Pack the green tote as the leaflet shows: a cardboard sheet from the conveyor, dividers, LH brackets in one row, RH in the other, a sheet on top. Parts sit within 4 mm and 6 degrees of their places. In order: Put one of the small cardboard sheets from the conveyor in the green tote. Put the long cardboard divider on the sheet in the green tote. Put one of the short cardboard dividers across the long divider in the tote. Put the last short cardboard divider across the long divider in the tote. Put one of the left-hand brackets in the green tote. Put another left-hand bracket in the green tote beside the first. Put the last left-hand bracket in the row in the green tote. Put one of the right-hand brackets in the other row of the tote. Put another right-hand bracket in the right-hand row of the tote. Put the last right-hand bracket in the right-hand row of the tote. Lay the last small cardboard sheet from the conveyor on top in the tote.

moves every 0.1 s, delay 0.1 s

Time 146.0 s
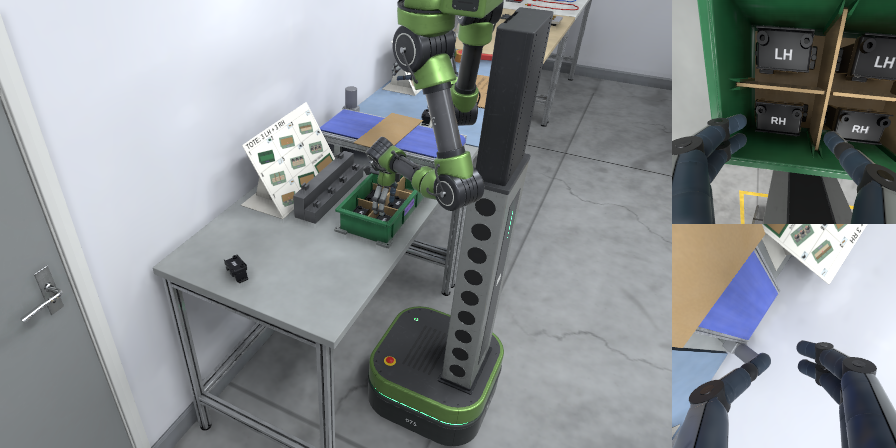C536 R563714799413547516451424458028t500477646i512522646m488522646e609714707 L540771645495600494549507587083t500551645i512452647m488451647e579702561

hold
hold
L496491498499499498500
L489484494499498496500
L471483487496494495500
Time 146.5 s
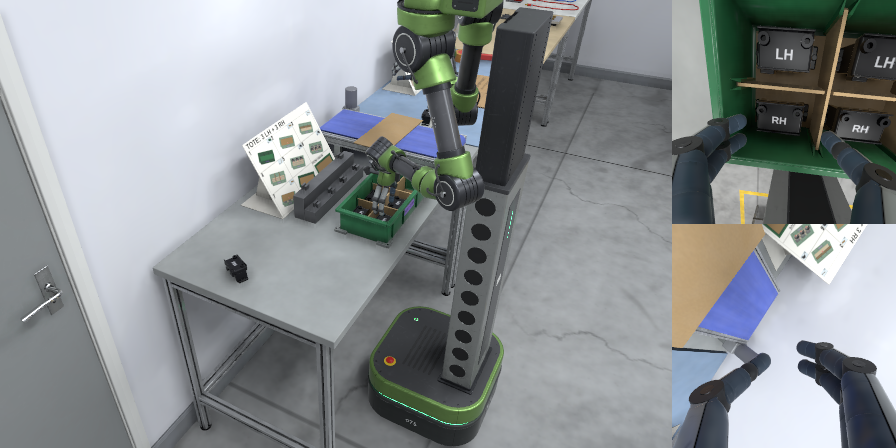C536 R563714799413548516451424458028t500477646i512522646m488522646e609714707 L539769645497600494549507587081t500550645i512452647m488451647e581703563

L453488478494490496500
L438493472493487496500
L431496468494485496500
L428497465496483497500
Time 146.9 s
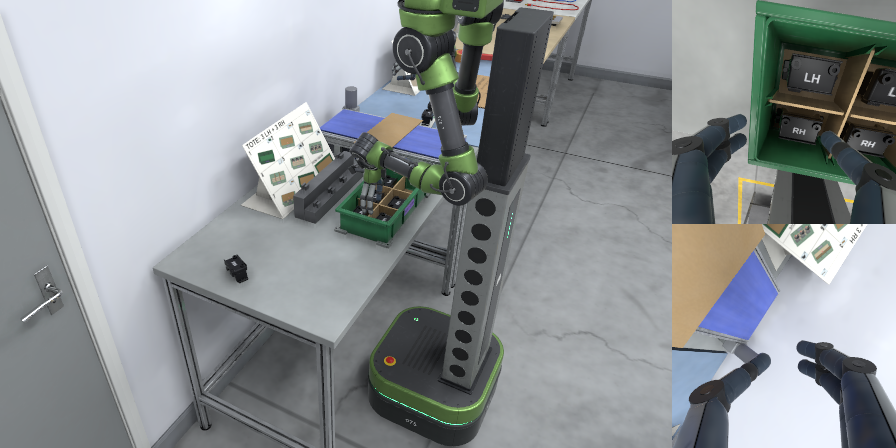C536 R563714799413547516451424458028t500477646i512522646m488522646e609714707 L527765640502599489541509591081t500550645i512452647m488451647e585706575

L427497463499481499500
L428497462502480502500
L429497462504479505500
L430498463505479507500
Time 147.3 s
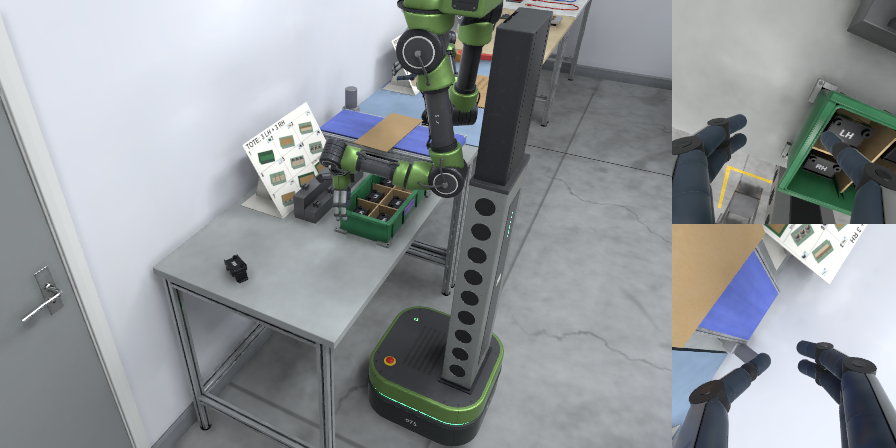C536 R563714799413548516451424458028t500477646i512522646m488522646e609714707 L502764629507599489521509597081t500550645i512452647m488451647e577711593

L430499463504479507500
L429501464503479507500
L429502464503479506500
L429503464502479505500
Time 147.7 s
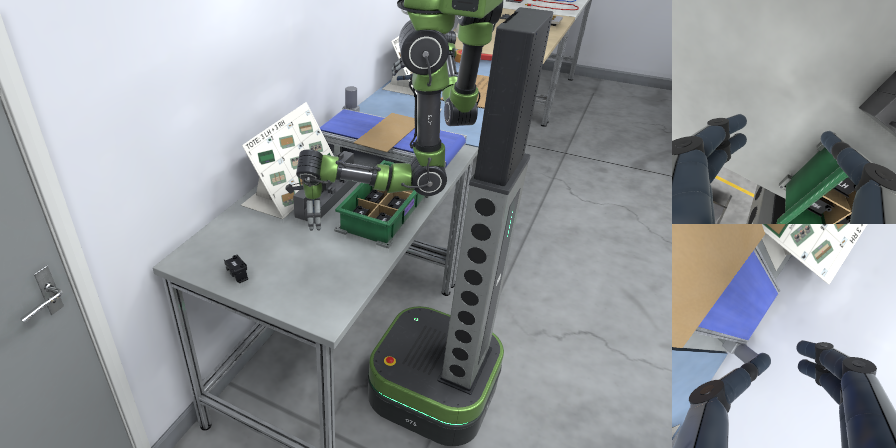C536 R563714799413548516451424458028t500477646i512522646m488522646e609714707 L475764616502600497493503600081t500550645i512452647m488451647e559714600

L429504464502480504500
L429506464501480503500
L429507465501481502500
L430509466500481502500
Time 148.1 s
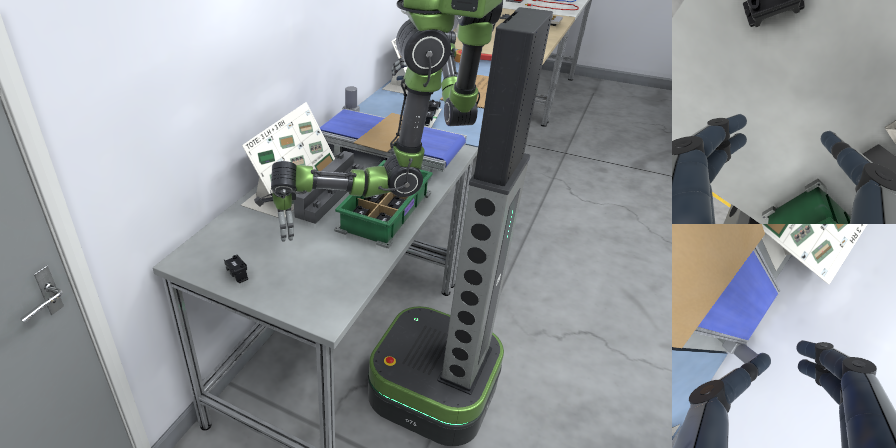C536 R563714799413548516451424458028t500477646i512522646m488522646e609714707 L451766604499600499470500595081t500550645i512452647m488451647e540713598

L432510467500482503500
L438510470499483502500
L447509474499486501500
L459508480500488500500
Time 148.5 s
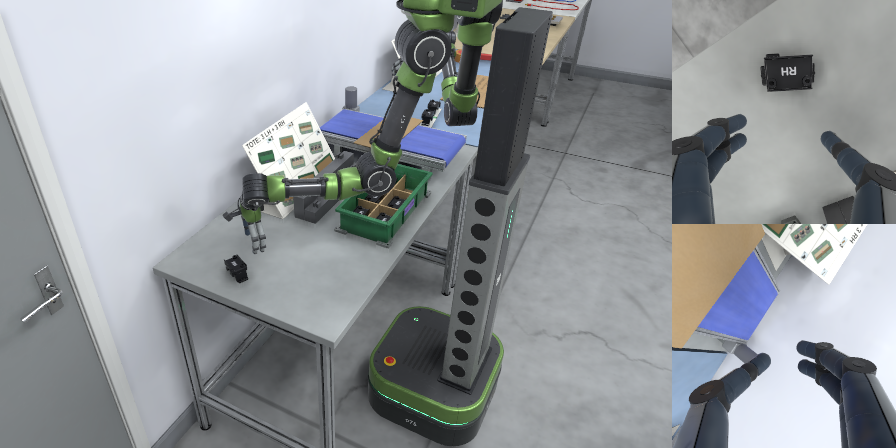C536 R562714799413548516451424458028t500477646i512522646m488522646e609714707 L431769594498600500453499588081t500550645i512452647m488451647e525709594

L471506486501491498500
L484503492501494498500
hold
hold
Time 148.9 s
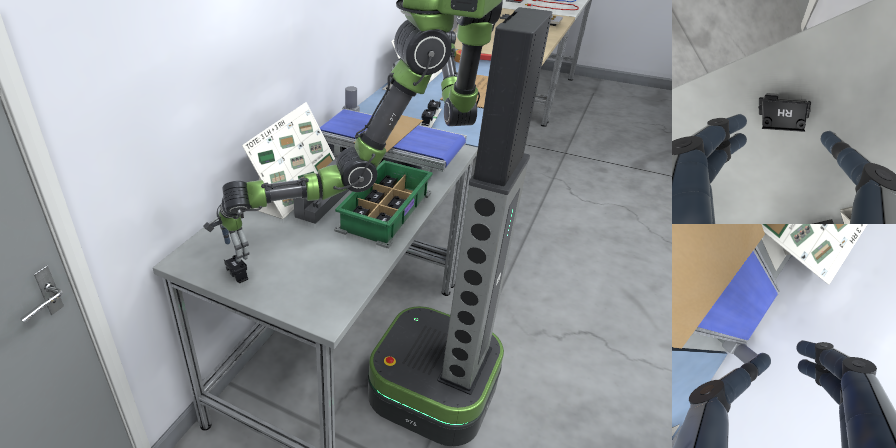C536 R562714799413548516451424458028t500477646i512522646m488522646e609714707 L418772589500600500443500582081t500550645i512452647m488451647e512704591

hold
hold
hold
hold
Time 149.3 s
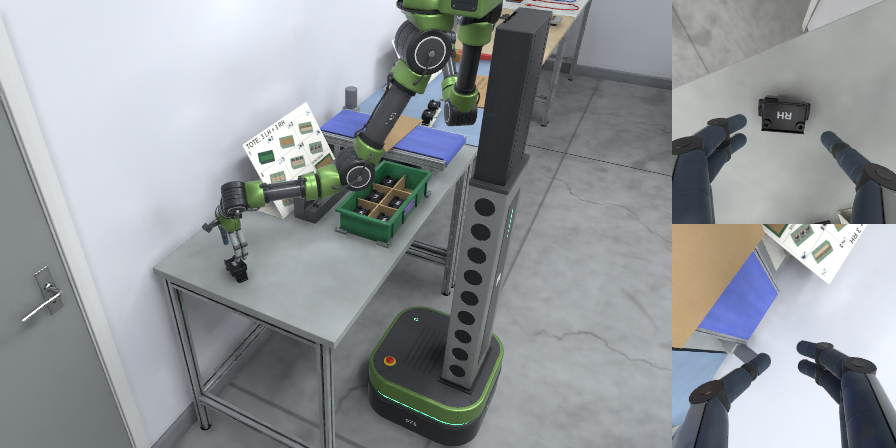C536 R563714799413548516451424458028t500477646i512522646m488522646e609714707 L418772589500600500442500582081t500550645i512452647m488451647e512704591

L500500501
hold
L501499501
hold
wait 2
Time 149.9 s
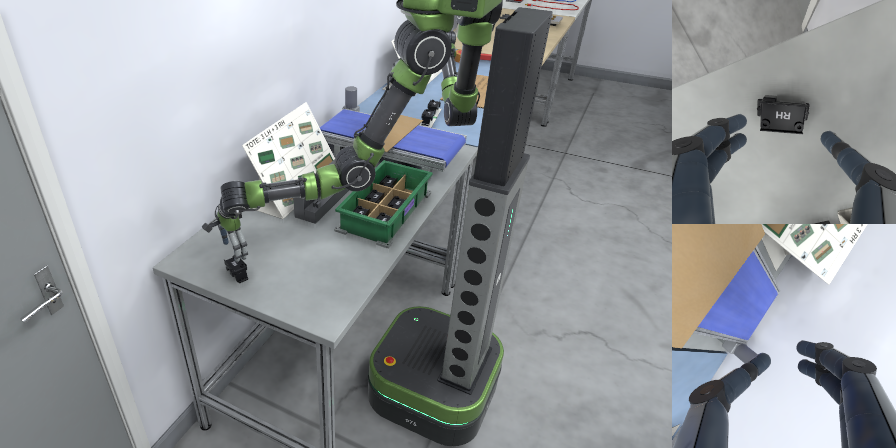C536 R563714799413548516451424458028t500477646i512522646m488522646e609714707 L418772589500600500442500582081t500550645i512452647m488451647e512704591

L501508499
L501518498
L502527498
L501529499500500501500
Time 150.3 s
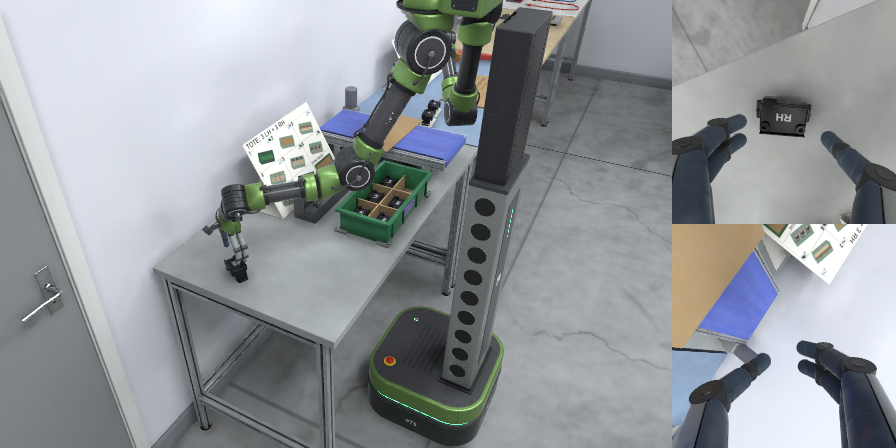C536 R563714799413548516451424458028t500477646i512522646m488522646e609714707 L418776589500600500442500582081t500550645i512452647m488451647e512703591

L501527499
L501521499
L502513500
hold
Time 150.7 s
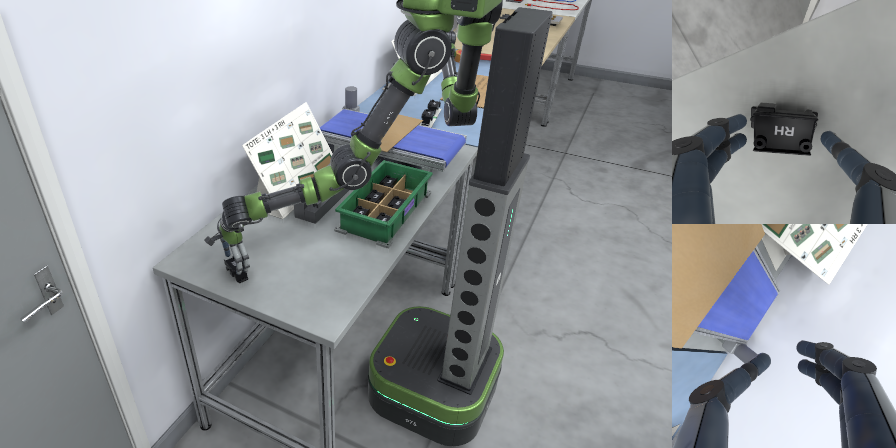C536 R562714799413548516451424458028t500477646i512522646m488522646e609714707 L418784589500600500442500582081t500550645i512452647m488451647e509702591

hold
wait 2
Lt500496500i500504500m500504500
Lt500495500i500505500
Lt500495500i500505500m500505500
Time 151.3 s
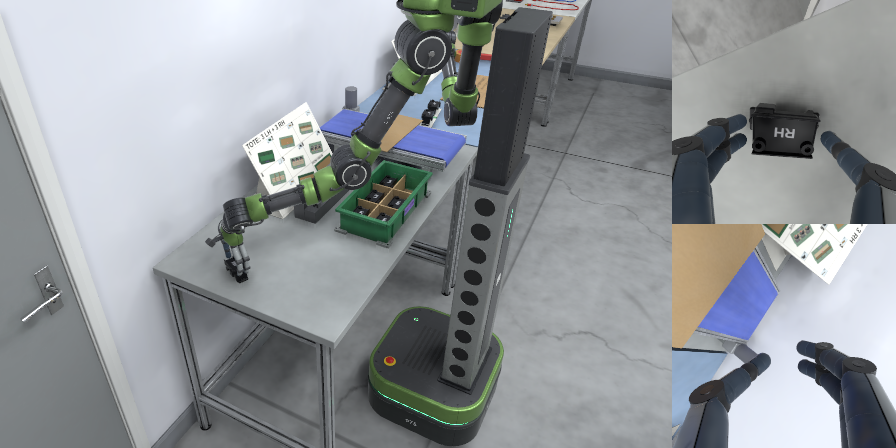C536 R563714799413548516451424458028t500477646i512522646m488522646e609714707 L418785589499600500442500582078t500548645i512453647m488453647e509702591

Lt500495500i500505500m500505500
Lt500495500i500505500m500505500
Lt500495500i500505500m500505500
Lt500501500i500501500m500505500
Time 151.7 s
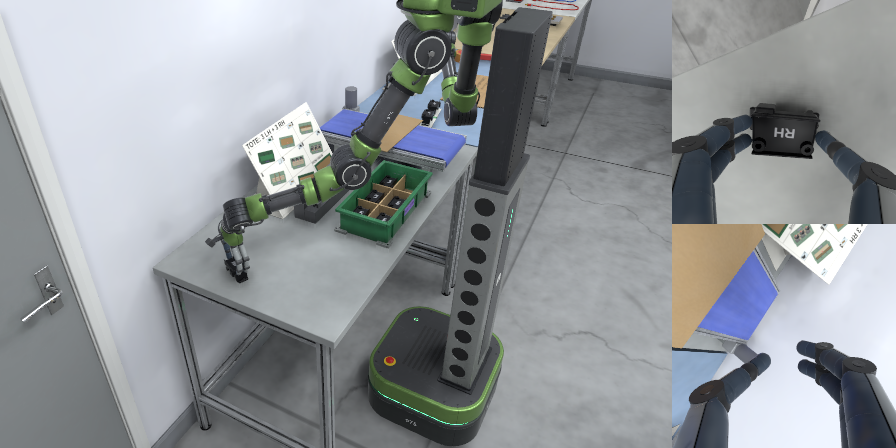C536 R563714799413548516451424458028t500477646i512522646m488522646e609714707 L418785589499600500442500582067t500543646i512458647m488458647e509702591

Lt500497500i500502500m500502500
Lt500491499i500506499m500505499
Lt500485498i500510499m500508499
L500497499t500485498i500511499m500510499
L500488499t500485498i500512499m500512499
L501477500500501500500
L505469503500506500500
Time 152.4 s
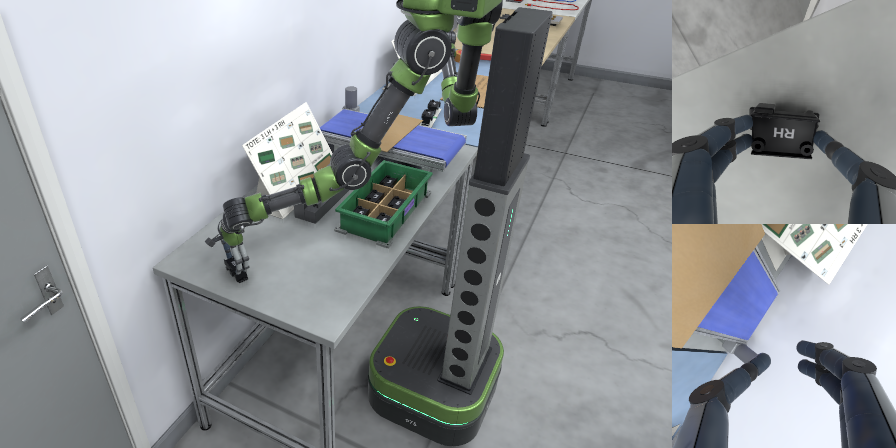C536 R562714799413548516451424458028t500477646i512522646m488522646e609714707 L418784589499600500442500582065t500541645i512459646m488459647e510703591

L509465506501513499500
L514466510501520499500
L519470513500526498500
L522474515500530499500
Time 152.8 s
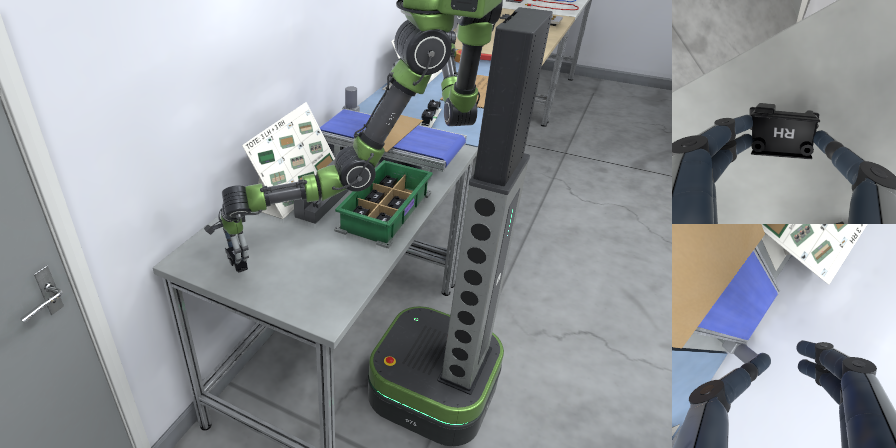C536 R563714799413548516451424458028t500477646i512522646m488522646e609714707 L420774590500600500453500588065t500541645i512459646m488459647e513704591

L522476516500531499500
L523478516501531500500
L523480516501531500500
L524483516500529502500
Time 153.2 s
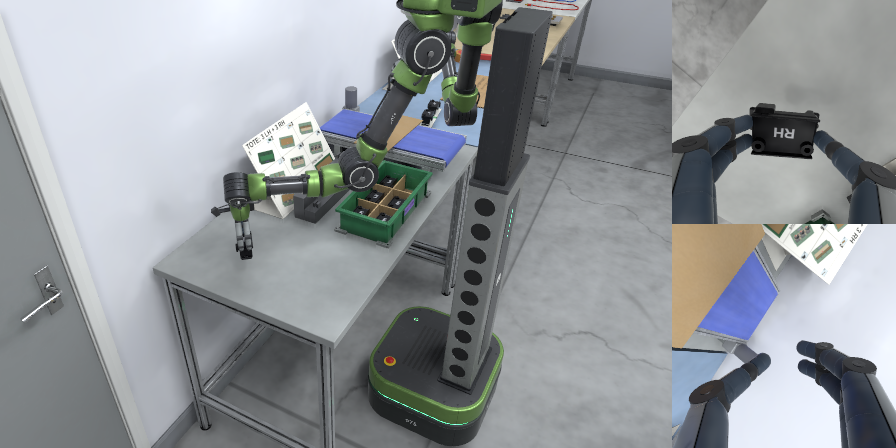C536 R562714799413548516451424458028t500477646i512522646m488522646e609714707 L429765596500600500491500600065t500541645i512459646m488459647e516706593

L523484516499527503500
L524486516498523505500
L524488517497521507500
L524490517495520510500
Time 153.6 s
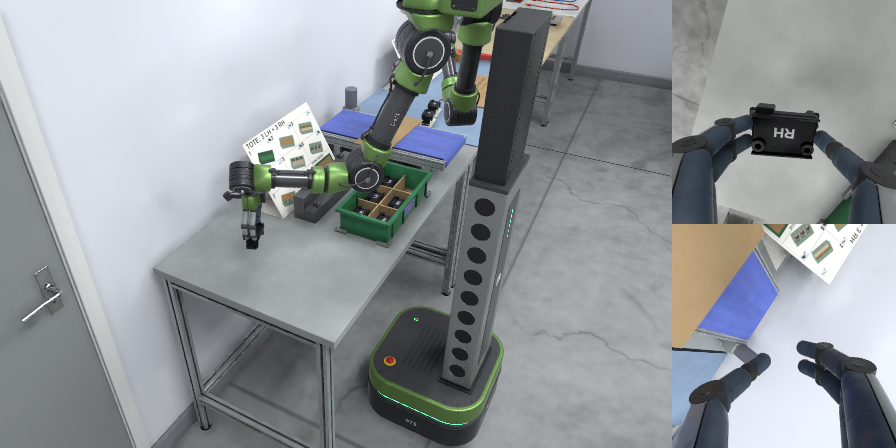C536 R562714799413548516451424458028t500477646i512522646m488522646e609714707 L436760602495600499521502598065t500541645i512459646m488459647e522708596

L524491516494521513500
L525492517492524516500
L525493516490527518500
L525495515488532519500
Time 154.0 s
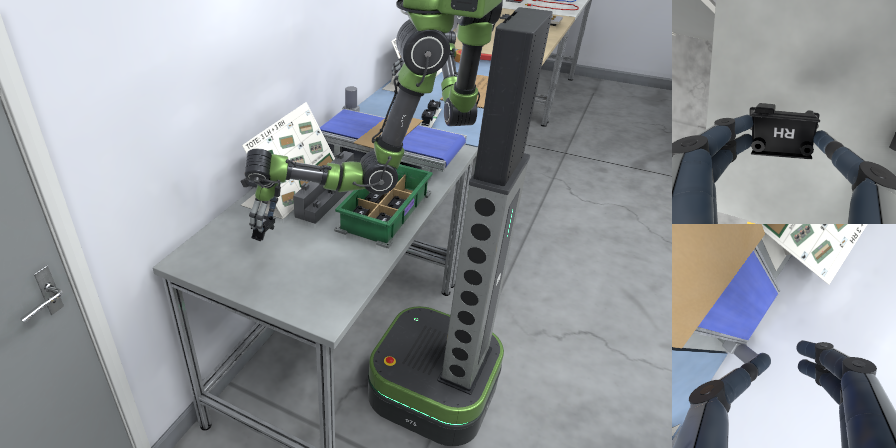C536 R563714799413548516451424458028t500477646i512522646m488522646e609714707 L444757607478597495544515588065t500541645i512459646m488459647e536712599

L523496514487537519500
L522497513486540517500
L520498512485542515500
L519498511485544513500
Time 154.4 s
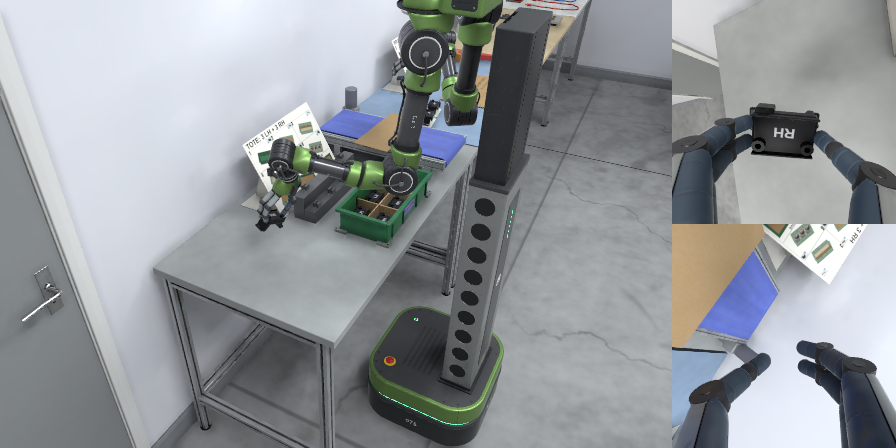C536 R563714799413548516451424458028t500477646i512522646m488522646e609714707 L451755612455589495571539559065t500541645i512459646m488459647e550714600

L517499510484545512500
L516499509484545509500
L516499508484545507500
L515499508484546504500
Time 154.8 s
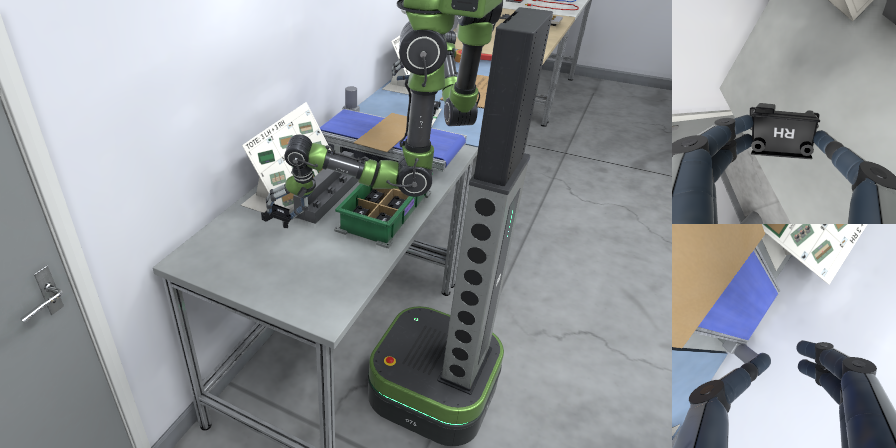C536 R563714799413548516451424458028t500477646i512522646m488522646e609714707 L456755616444583505582555515065t500541645i512459646m488459647e557714600

L515499509484546503500
L514499509484546500500
L514499509484546499500
L514499509483546497500
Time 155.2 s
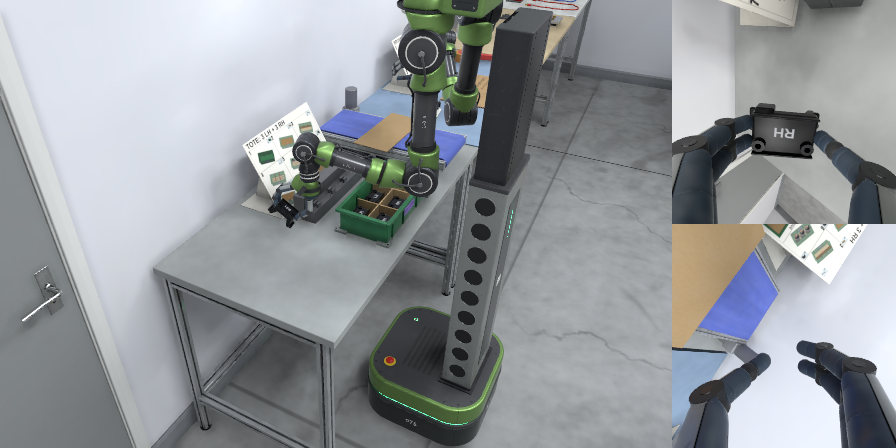C536 R563714799413548516451424458028t500477646i512522646m488522646e609714707 L461755619448583521570555455065t500541645i512459646m488459647e561714599

L515499510483546495500
L516499511483545494500
L516499512483544492500
L518499513483544491500
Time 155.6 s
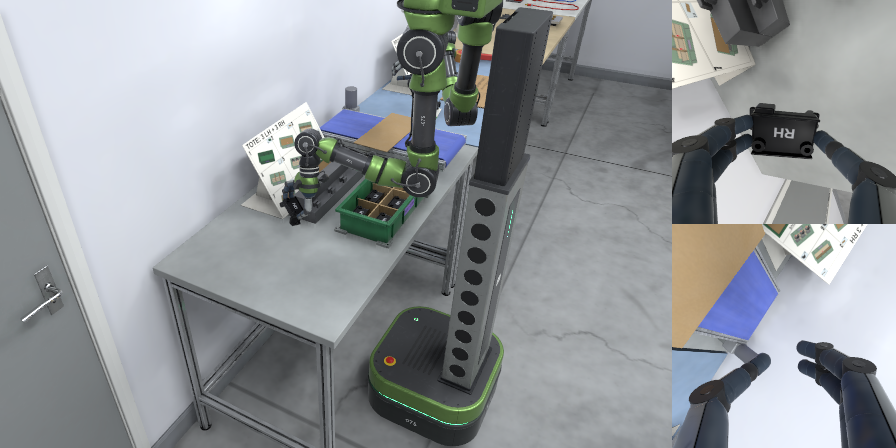C536 R563714799413548516451424458028t500477646i512522646m488522646e609714707 L466755623466590527537539416065t500541645i512459646m488459647e559714598

L519499515483542491500
L521498516485538491500
L521498516487534492500
L521498516489529493500
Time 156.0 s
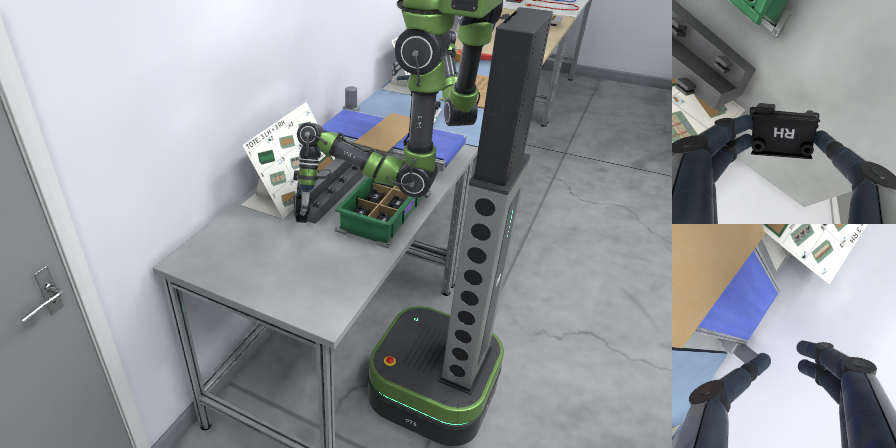C536 R563714799413548516451424458028t500477646i512522646m488522646e609714707 L472755628485597521499521402065t500541645i512459646m488459647e558714598

L522498516491526494500
L522498516493522495500
L521498515495519496500
L519498514497515497500
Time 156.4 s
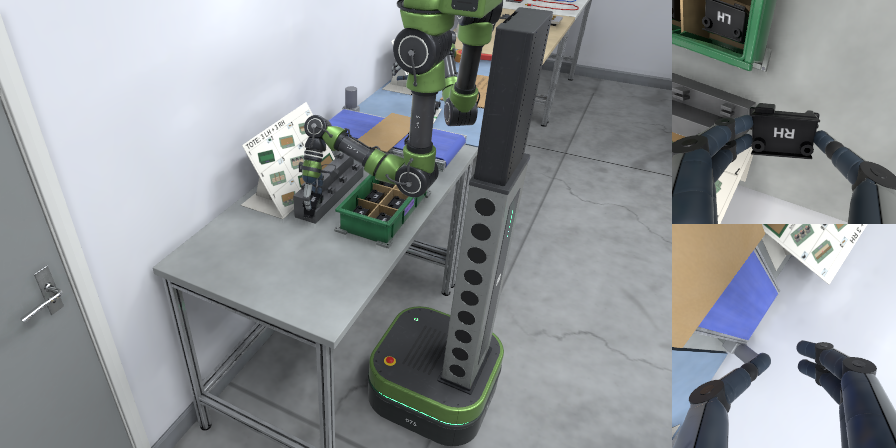C536 R563714799413548516451424458028t500477646i512522646m488522646e609714707 L481754634499599511467510406065t500541645i512459646m488459647e558714598

L517498512498513498500
L515498510498510499500
L513498508499508499500
L510498505499505499500
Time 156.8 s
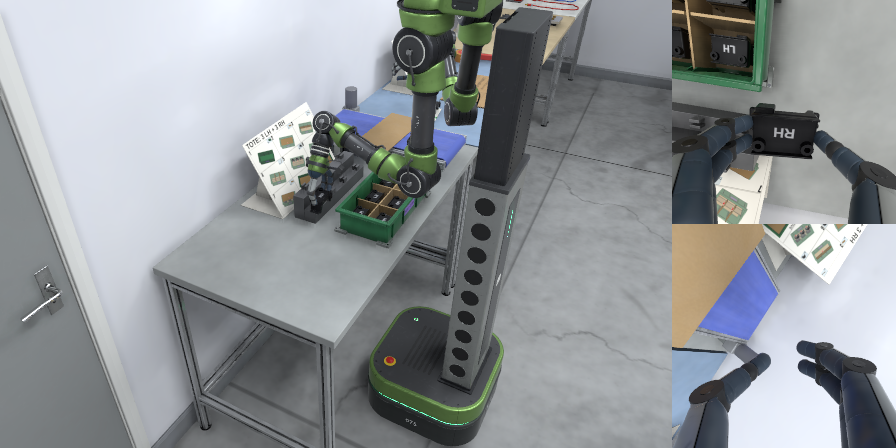C536 R563714799413548516451424458028t500477646i512522646m488522646e609714707 L486754638502600508454508411065t500541645i512459646m488459647e559714597

L507498503499502498500
hold
L502499501
hold
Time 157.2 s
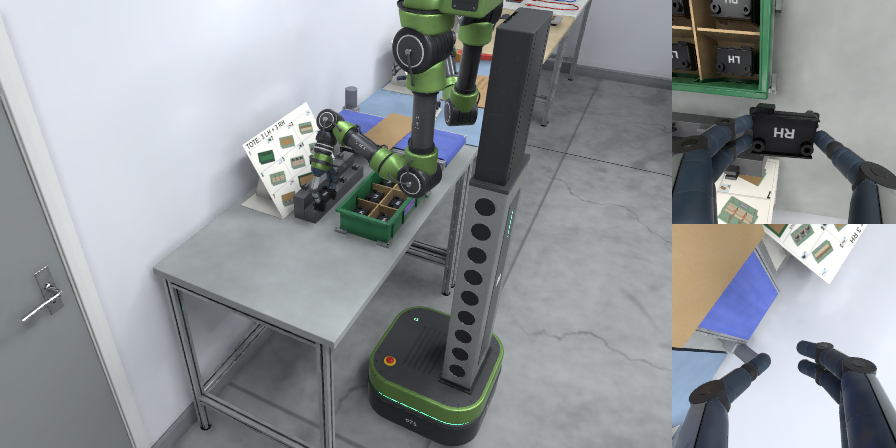C536 R563714799413548516451424458028t500477646i512522646m488522646e609714707 L489753639504600506451507413065t500541645i512459646m488459647e559714596

hold
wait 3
L500499498
L500499497
hold
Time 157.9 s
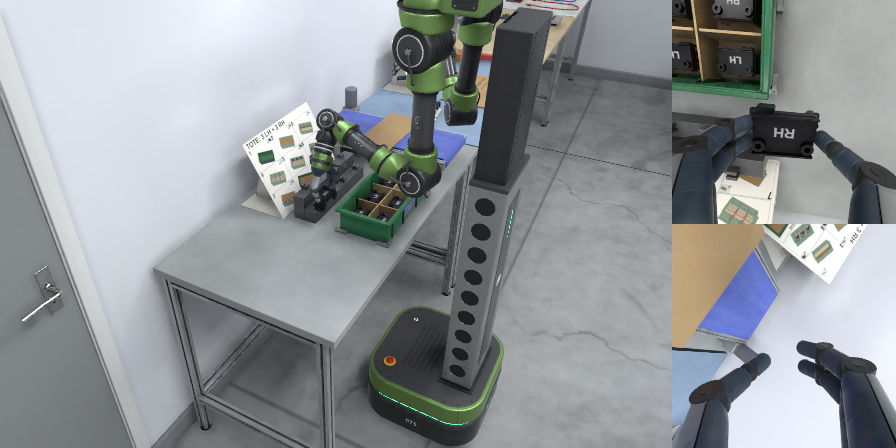C536 R563714799413548516451424458028t500477646i512522646m488522646e609714707 L489753640505600506451507413065t500541645i512459646m488459647e559714596

hold
hold
hold
B498495500
B494487500
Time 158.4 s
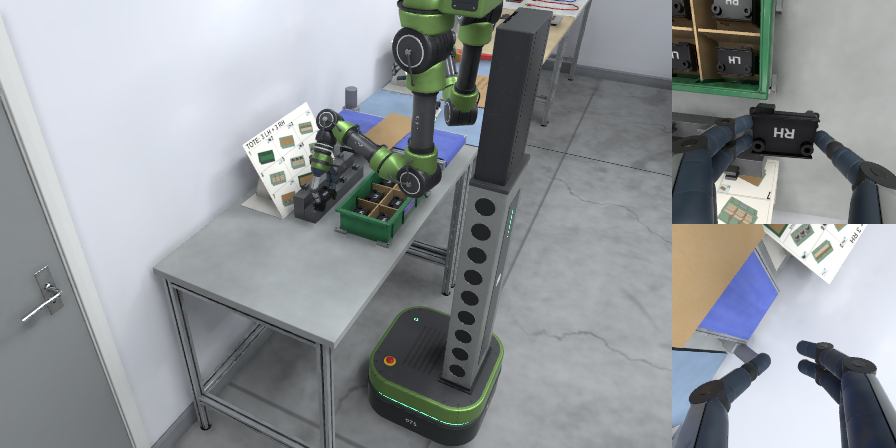C536 R563714799413548516451424458028t500477646i512522646m488522646e610714707 L489753639505600506451507413065t500541645i512459646m488459647e559714597

B490478500
B486470500
L505498503499500501500 B482462500
B479454500
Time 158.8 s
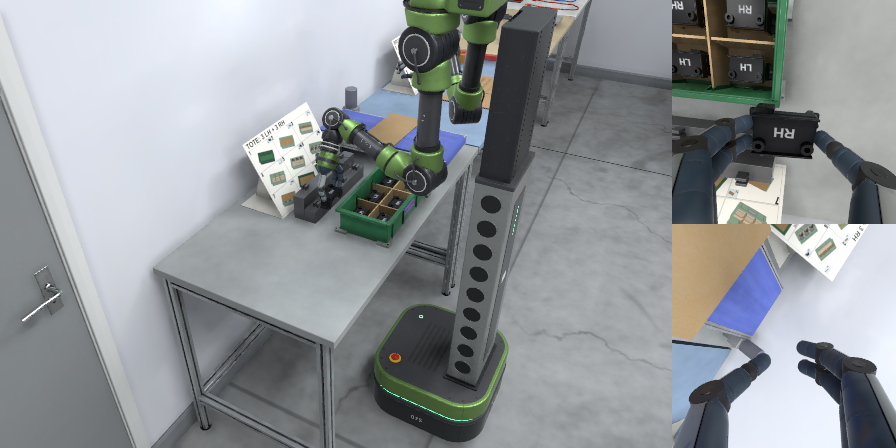C536 R572714805414548516450424458028t500477646i512522646m488522646e621714715 L498754645505600506451508413065t500541645i512459646m488459647e571714604

B477448501
B475444501
B473442500
B472440500
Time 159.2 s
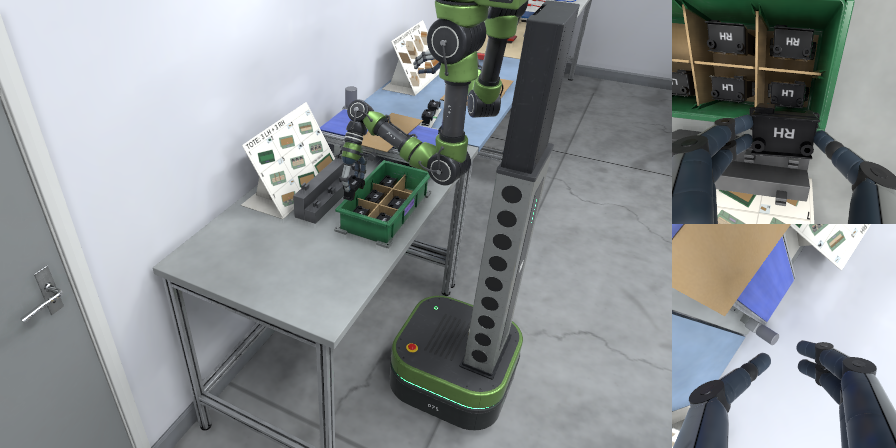C536 R593714820413548515451424458028t500477646i512522646m488522646e642714730 L519753660504600505451507413065t500541645i512459646m488459647e592714620

B472439501
B473439501
B473441500
B475445500
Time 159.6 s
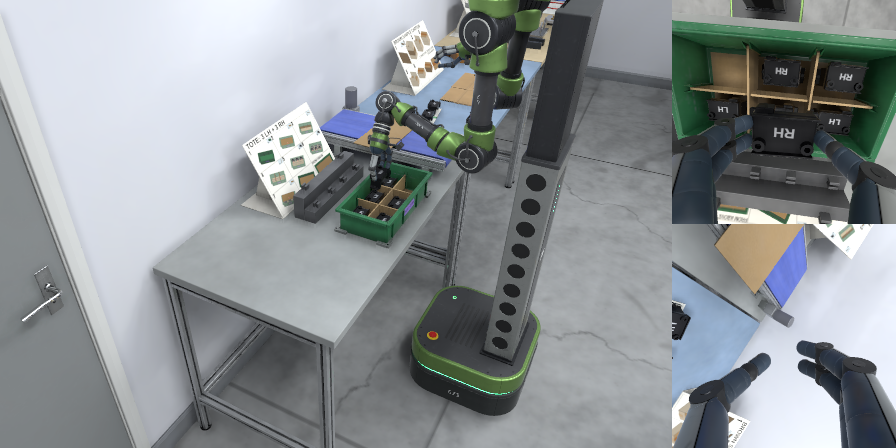C536 R616714837413547515451424458028t500477646i512522646m488522646e666714747 L543753677504600505451507413065t500541645i512459646m488459647e616714636

B477450500
B480457500
B483464500
B487471500
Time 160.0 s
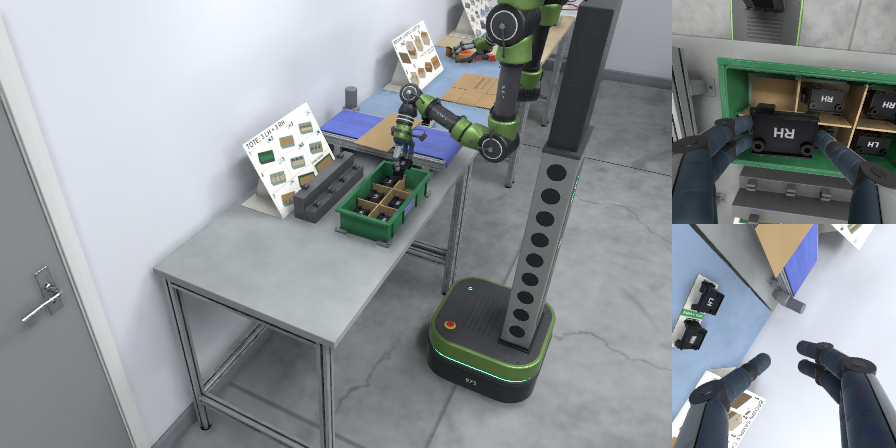C536 R635714851413547515451424458028t500477646i512522646m488522646e683714759 L562753691504600505451506413065t500541645i512459646m488459647e633714649

B491479500
B495489500
hold
hold
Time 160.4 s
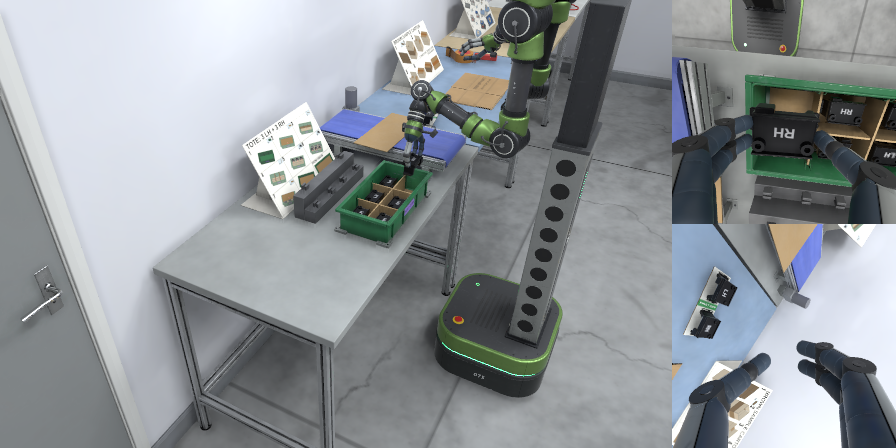C536 R642714856413547515451423458028t500477646i512522646m488522646e689714763 L569753696504600505451506413065t500541645i512459646m488459647e638714653

hold
hold
hold
hold
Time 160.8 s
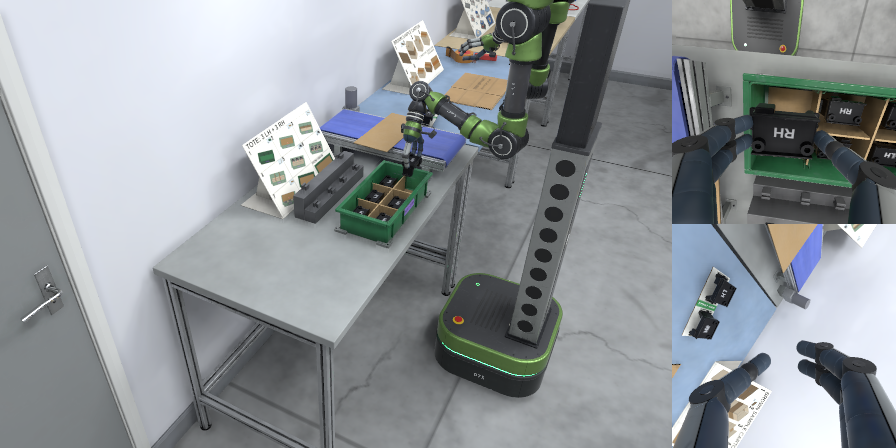C536 R641714855413548515451424458028t500477646i512522646m488522646e688714763 L567754695504600505451507413065t500541645i512459646m488459647e638714652

hold
hold
hold
hold
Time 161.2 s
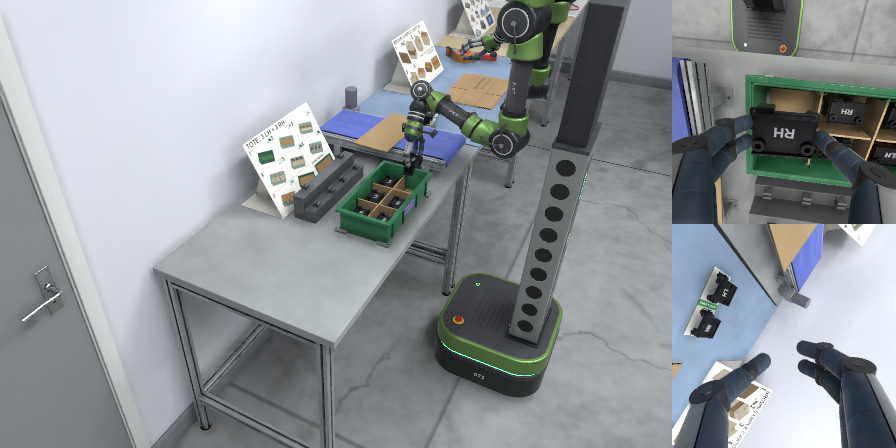C536 R642714855413547515451424458028t500477646i512522646m488522646e688714763 L568753695504600505451507413065t500541645i512459646m488459647e638714652

hold
hold
hold
L501510499
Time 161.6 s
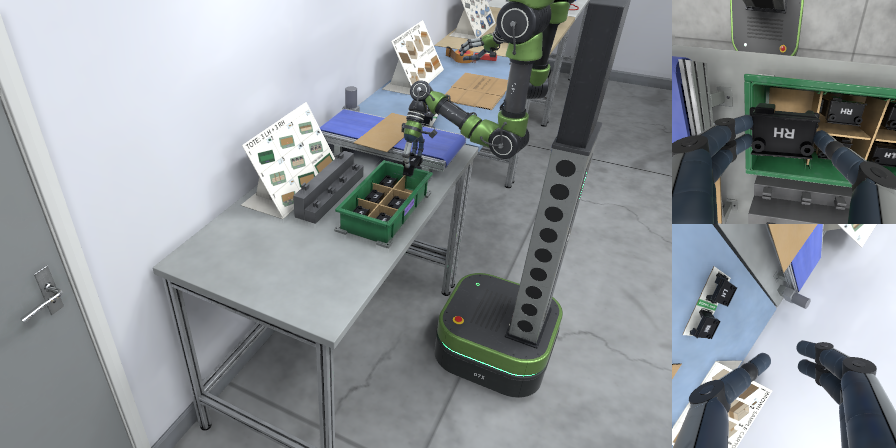C536 R641714855413548515451424458028t500477646i512522646m488522646e688714763 L568753695504600505451507413065t500541645i512459646m488459647e638714652

L501521498
L502535497501501500500
L502543497
L502547498
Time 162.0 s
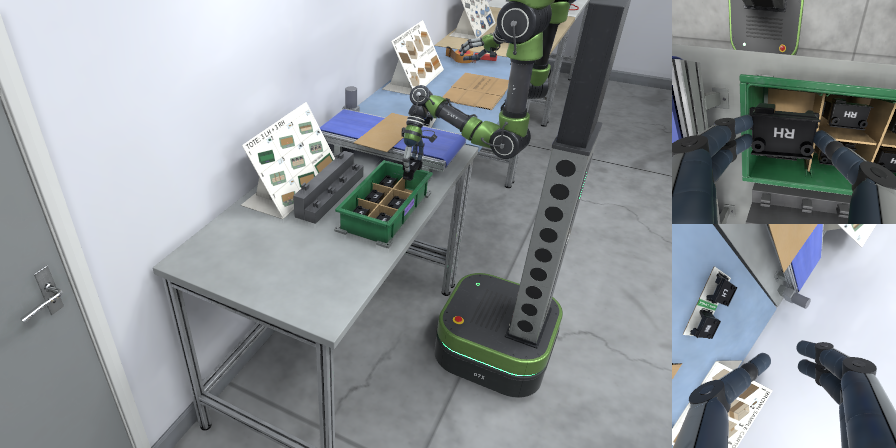C536 R641714855413548515451424458028t500477646i512522646m488522646e688714763 L568759695504600505451507413065t500541645i512459646m488459647e639714652

L501545499
L501537499
L501528499
L501520499
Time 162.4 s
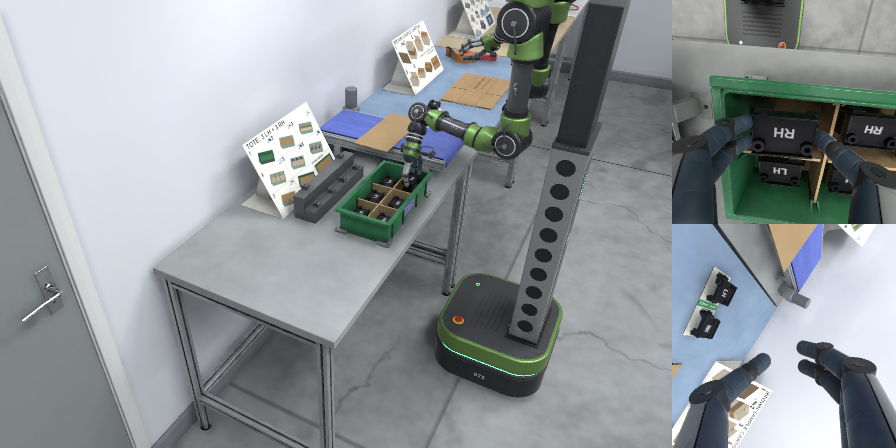C536 R641714855413548515451424458028t500477646i512522646m488522646e688714763 L568775695505600506450507414065t500541645i512459646m488459647e640714651

L501515499
L501509499
L500504499
hold
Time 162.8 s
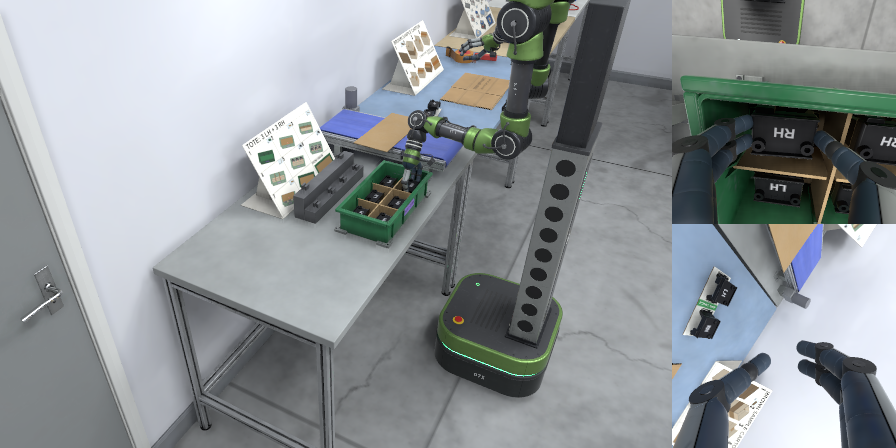C536 R641714855413548515451424458028t500477646i512522646m488522646e688714763 L568781695504600506450507414065t500541645i512459647m488459647e640714651

hold
hold
L501500499t500493500i500506500m500506500
Lt500499500i500500501m500500501
Lt500502500i500499500m500499500
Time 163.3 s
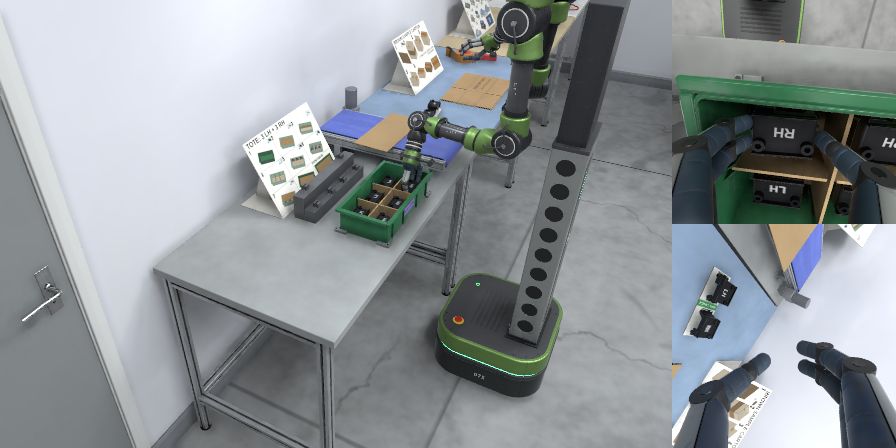C536 R641714855413548515451424458028t500477646i512522646m488522646e688714763 L568781695504600506450507414066t500542645i512458647m488458647e640714651

L500498498t500503500i500497500m500497500
L499494497t500504500i500496499m500496499
L499490496t500507500i500493500m500493500
L499483495t500508500i500495500
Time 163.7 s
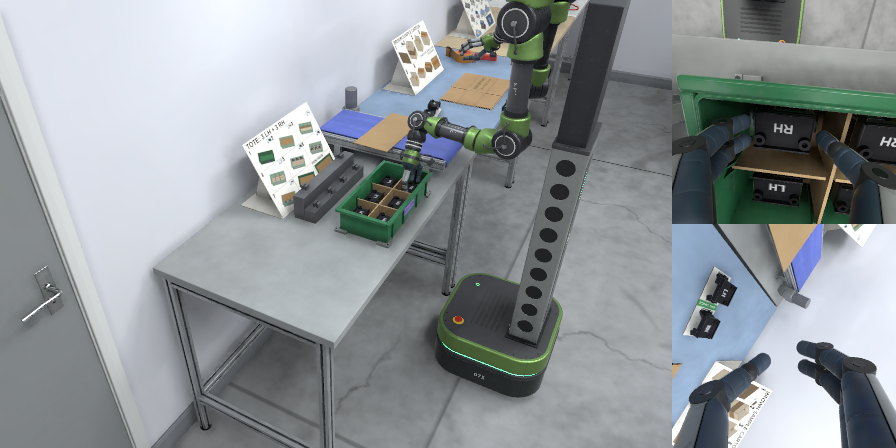C536 R641714855413548515451424458028t500477646i512522646m488522646e688714763 L568780694504600506450508414072t500544645i512455647m488455647e640714651

L498478494t500508500i500496500m500495500
L498475494t500508500
L499477496t500506500m500499500
L500484498t500501500m500501500
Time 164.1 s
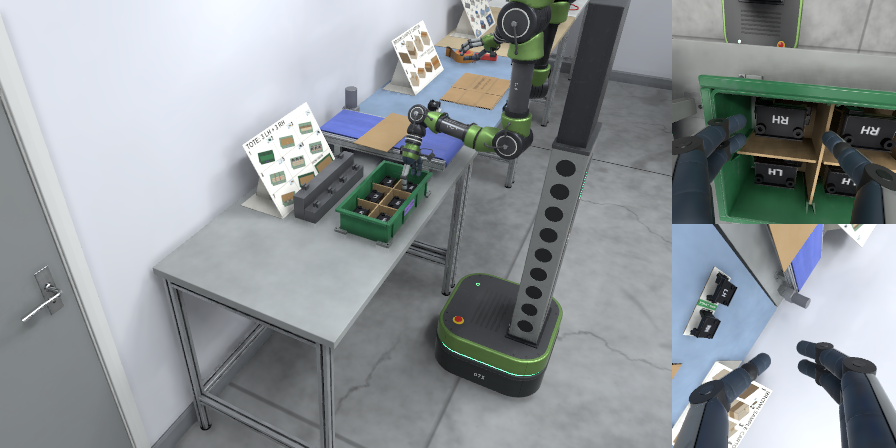C536 R642714855413548515451424458028t500477646i512522646m488522646e688714763 L567773693504600506450507413084t500552645i512451647m488451647e641714651

L500491499t500497500
hold
hold
hold
